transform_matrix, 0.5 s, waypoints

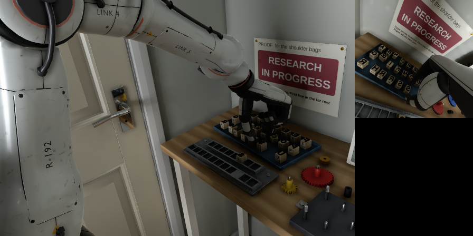R 610 -223 64, -2 1 -100, 75 -66 -2, 23, tips 21 35 176, 22 98 178, 9 61 105, -14 57 94, -30 56 84. Camera -93 -308 494, 80 39 -45, 36 -92 -15
matrix: 0.664 0.748 -0.018 0.610 0.748 -0.664 0.009 -0.223 -0.006 -0.020 -1.000 0.064; gripper: 0.023; thumb: 0.021 0.035 0.176; index: 0.022 0.098 0.178; middle: 0.009 0.061 0.105; ring: -0.014 0.057 0.094; little: -0.030 0.056 0.084

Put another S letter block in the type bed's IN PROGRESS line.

matrix: 0.663 0.748 -0.010 0.612 0.748 -0.663 0.000 -0.225 -0.007 -0.008 -1.000 0.059; gripper: 0.024; thumb: 0.021 0.035 0.177; middle: 0.009 0.061 0.106; little: -0.030 0.055 0.084
